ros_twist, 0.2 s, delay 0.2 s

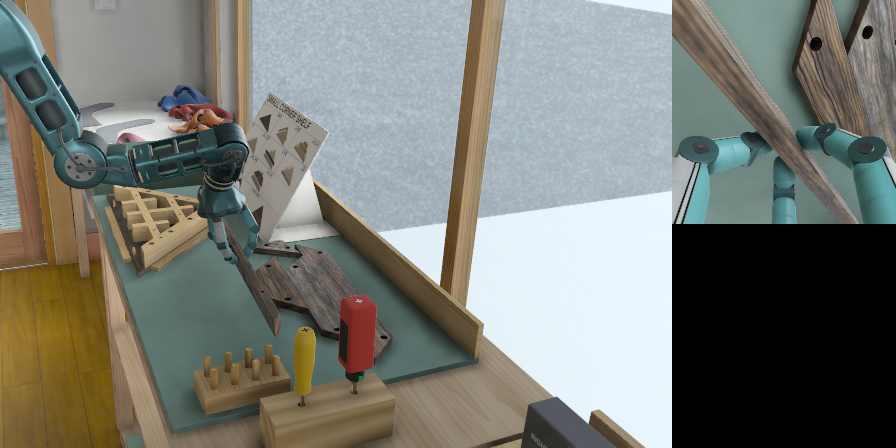R 481 -52 86, 19 -18 -96, 42 -87 25, 18, tips 0 -16 150, 17 10 152, -13 8 151. Base. Camera 98 -1331 725, 39 83 -39, 91 -41 4

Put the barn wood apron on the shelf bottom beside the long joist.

twist: {linear: {x: -0.119, y: 0.253, z: 0.033}, angular: {x: 0.03, y: 0.14, z: 0.05}}
gripper: {position: 0.003}
thumb: {thumb_x: 0.000, thumb_y: 0.000, thumb_z: 0.000}
index: {index_x: 0.000, index_y: 0.000, index_z: 0.000}
middle: {middle_x: 0.000, middle_y: 0.000, middle_z: 0.000}
cmd_vel: {linear: {x: 0.000, y: 0.000}, angular: {z: 0.00}}
